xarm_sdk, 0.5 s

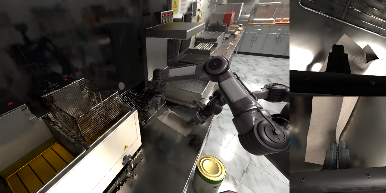R 460 263 41, 35 47 -81, 66 -74 -14, 3. L 581 449 113, 9 5 -99, 84 -54 5, 0. Camera -156 626 720, 83 -11 -55, -18 -98 -7
right.set_servo_cartesian([460.4, 263.5, 41.0, -170.4, -34.9, 36.6])
right.set_gripper_position(21)
left.set_servo_cartesian([581.4, 448.9, 112.6, 177.2, -5.4, 57.8])
left.set_gripper_position(0)

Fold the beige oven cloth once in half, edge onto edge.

right.set_servo_cartesian([448.9, 261.6, 39.1, -170.6, -34.4, 36.7])
right.set_gripper_position(39)
left.set_servo_cartesian([576.3, 448.5, 112.1, 177.2, -5.3, 57.8])
